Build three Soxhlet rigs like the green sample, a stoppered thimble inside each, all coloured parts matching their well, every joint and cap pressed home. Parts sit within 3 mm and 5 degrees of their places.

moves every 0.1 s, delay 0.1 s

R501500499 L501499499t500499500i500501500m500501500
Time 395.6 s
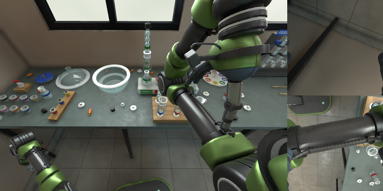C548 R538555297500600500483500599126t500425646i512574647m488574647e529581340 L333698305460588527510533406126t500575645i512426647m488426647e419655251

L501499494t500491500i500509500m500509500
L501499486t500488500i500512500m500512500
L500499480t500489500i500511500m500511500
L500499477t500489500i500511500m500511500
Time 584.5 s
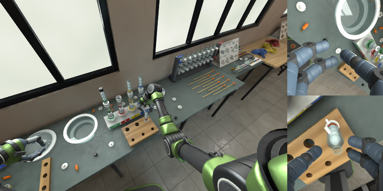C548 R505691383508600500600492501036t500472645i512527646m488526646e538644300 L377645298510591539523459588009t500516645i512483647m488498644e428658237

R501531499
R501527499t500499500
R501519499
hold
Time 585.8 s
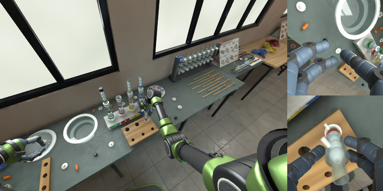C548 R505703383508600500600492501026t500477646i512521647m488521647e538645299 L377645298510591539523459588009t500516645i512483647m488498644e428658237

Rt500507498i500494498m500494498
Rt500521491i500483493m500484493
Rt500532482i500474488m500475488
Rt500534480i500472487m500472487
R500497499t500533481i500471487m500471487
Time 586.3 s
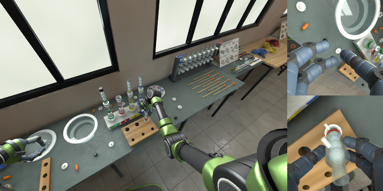C548 R505703383508600500600492501022t500480645i512519647m488520647e538645299 L377645298510591539523459588009t500516645i512483647m488498644e428658237

R500488499
R500477499t500532482
R499464499
R497454499
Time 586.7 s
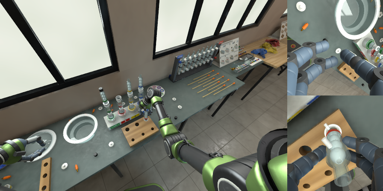C548 R505700383508600500600492501021t500481644i512519647m488520647e538645299 L377645298510591539523459588009t500516645i512483647m488498644e427658236

R490442499
R482432499501500501500
R473424499502500502500
R467421500502501503500
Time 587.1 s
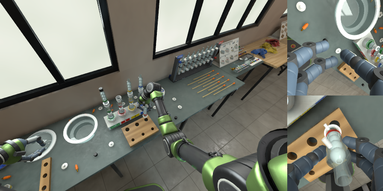C548 R502684383508600501600492501021t500481644i512519647m488520647e537644301 L377645298510591539523459588009t500516645i512483647m488498644e427658237

R462421501502502504500
R459422503500503505500
R455425504498501503500
R451428505497499500500
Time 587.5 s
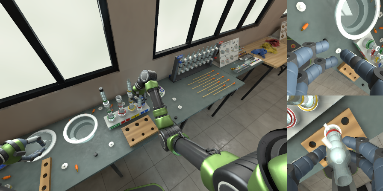C548 R491660384504600503600496499021t500481644i512519647m488520647e531638307 L377645298510591539523459588009t500516645i512483647m488498644e428658237

R446432507497497497500
R442436509497496495500
R440443512499497496500
R441453515501498497500
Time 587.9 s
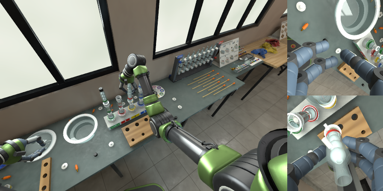C548 R474638387506600500600494501021t500481644i512519647m488520647e520623318 L377645298510591539523459589009t500516645i512483647m488498644e428658236

R448472516
R458490514502501500500
R473508510 L502499499
R486517505500501501500
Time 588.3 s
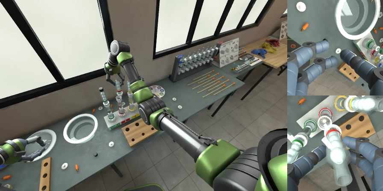C548 R457627392509600500600491502021t500481644i512519647m488520647e509606324 L377645298510591539523459588009t500516645i512483647m488498644e428658236

R496516502
Rt500532483i500471486m500470486
hold
hold
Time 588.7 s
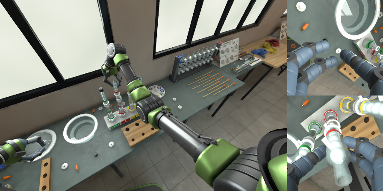C548 R453632394509600500600491501021t500481644i512519647m488520647e507604324 L377645298510591539523459588009t500516645i512483647m488498644e428658236

hold
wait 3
R503499499
hold
hold
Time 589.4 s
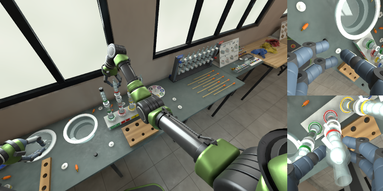C548 R453632394508600500600492501021t500481644i512519647m488520647e507604324 L377645298510591539523459588009t500516645i512483647m488498644e428658236

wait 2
R502501499500501499500
R502503499500502499500
R502505499
R502506500501502499500
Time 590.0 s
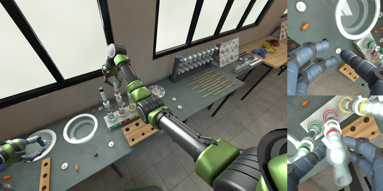C548 R453632394509600500600491501021t500481644i512519647m488520647e507605324 L377645298510591539523459588009t500516645i512483647m488498644e428658236

R502506500501502499500
R502506500
R502506499
R502507499
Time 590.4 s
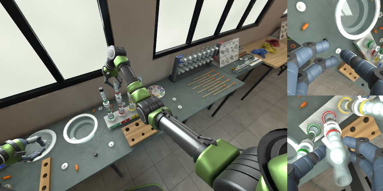C548 R453635394510599500599490498021t500481644i512519647m488520647e507606323 L377645298510591539523459588009t500516645i512483647m488498644e428658236

R502507499
R502506499
R501506499
R501506498
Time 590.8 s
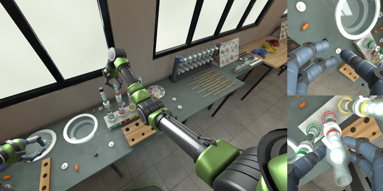C548 R454637394510599500599490498021t500481644i512519647m488520647e508607323 L377645298510591539523459588009t500516645i512483647m488498644e428658236

R501506498
R501506498
R502506499
R502506499
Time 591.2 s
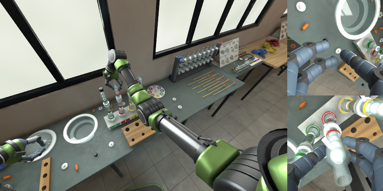C548 R453639394510599500599490498021t500481644i512519647m488520647e508608322 L377645298510591539523459588009t500516645i512483647m488498644e428658236

R502506499
R501506499
R501506499
R502507499
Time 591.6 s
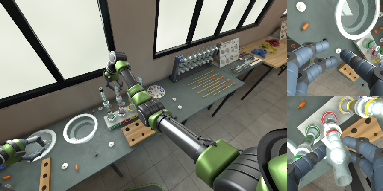C548 R454641394510599500599490498021t500481644i512519646m488520647e508608322 L377645298510591539523459588009t500516645i512483647m488498644e428658236

R502509499t500531484m500470485
R502511499
R502514499
R502516499
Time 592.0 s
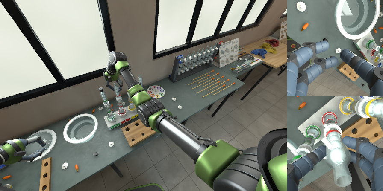C548 R453642395510600501600490498021t500481644i512519646m488520646e508608323 L377645298510591540523459588009t500516645i512483647m488498644e428659237

R502517499t500533481i500472487m500472487
R503519499
R503521499
R501500501500500500500
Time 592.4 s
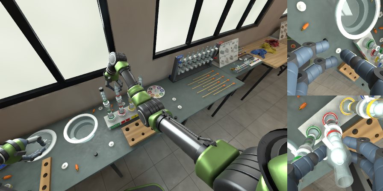C548 R453642396509600501600491498021t500482643i512520646m488521646e507608323 L377645299510591540523459588009t500516645i512483647m488498644e428659238

Rt500531483m500470488
hold
hold
hold
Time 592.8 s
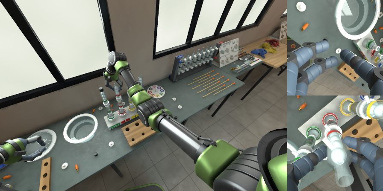C548 R453642395510600501600490498021t500482643i512520646m488521646e508608322 L377645299510591539523459589009t500516645i512483647m488498644e428658237

hold
R501500498497500499500
R501498499495500498500
R501496500
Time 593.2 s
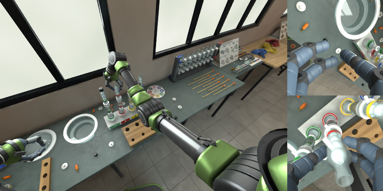C548 R453642395510599501599490498021t500482643i512520646m488521646e508608322 L377645298510591540523459588009t500516645i512483647m488498644e428659237

R501495500
R501497499
R502500498
R502501498
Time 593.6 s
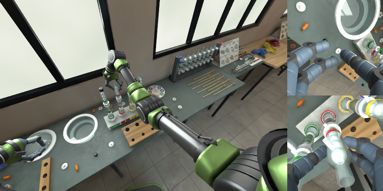C548 R453642395512599497599488499021t500482643i512520646m488521646e507604323 L377645298510591539523459589009t500516645i512483647m488498644e428658236

hold
hold
hold
hold
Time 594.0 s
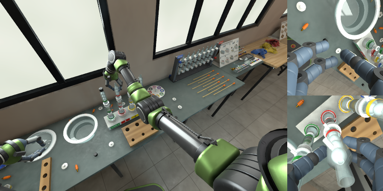C548 R453642395512599497599488499021t500482643i512520646m488521646e507605324 L377645298510591539523459588009t500516645i512483647m488498644e428658236

hold
Rt500517493i500484495m500484495
Rt500499500i500499500m500499500
Rt500499500i500501500m500501500
Rt500498500i500503500m500503500
Rt500498500i500504500m500504500
Rt500494501i500507500m500505500
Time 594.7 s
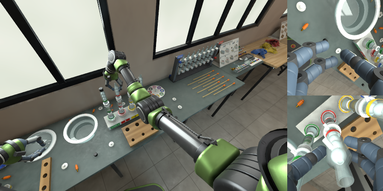C548 R453642395512599497599488499026t500480644i512522647m488523647e507605324 L377645298510591539523459588009t500516645i512483647m488498644e428659237

Rt500492501m500505500
Rm500503500
Rt500496501
hold
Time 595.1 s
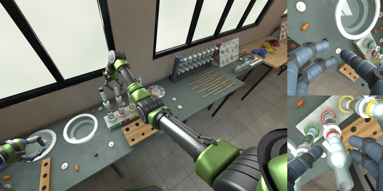C548 R453642395512599497599488499039t500472645i512528647m488528647e507605323 L377645298510591539523459588009t500516645i512483647m488498644e428658236

hold
R501498499
R501493499
R501484499
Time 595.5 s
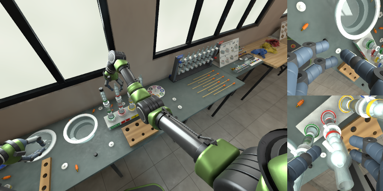C548 R453642395512599497599488499041t500471645i512529647m488529647e507605323 L377645298510591539523459588009t500516645i512483647m488498644e428658236

R502474498
R502466498
R502462498
R501460499
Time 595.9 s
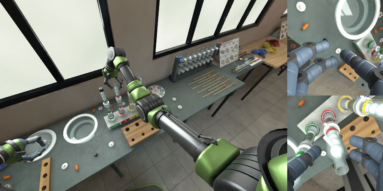C548 R453636395512599497599488499041t500471645i512529647m488529647e507603324 L377645298510591539523459588009t500516645i512483647m488498644e428658236

R505459499500499502500
R513457498500498504500
R527466497500498506500
R544479496499498506500
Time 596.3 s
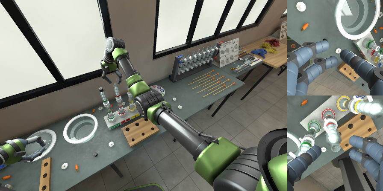C548 R454623395510599497599490499041t500471645i512529647m488529647e506598326 L377645298510591539523459588009t500516645i512483647m488498644e428658236

R558500495497499505500 L502499499
R569518495496500503500
R573531495495502502500
R574540495495505500500
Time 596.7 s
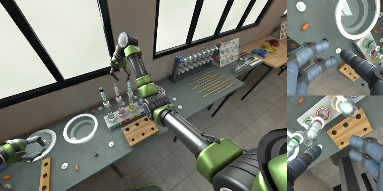C548 R469620393504600496600496501041t500471645i512529647m488529647e516606327 L377645298510591539523459588009t500516645i512483647m488498644e428658236

R572544495495508499500
R571547496495510498500
R569549497495513497500
R569551499495516497500
